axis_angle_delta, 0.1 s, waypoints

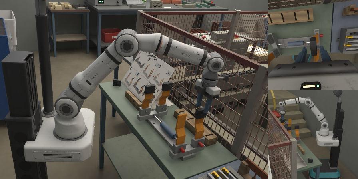R 672 -66 1076, -1 1 -100, 39 -92 -1, 42. Base. Camera 236 -1028 1657, 10 88 -46, 99 -7 9

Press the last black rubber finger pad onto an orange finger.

position: -1.5 2.3 2.4; rotation: 0.93 0.25 0.27 0.7
base: 0.0 0.0 0.0
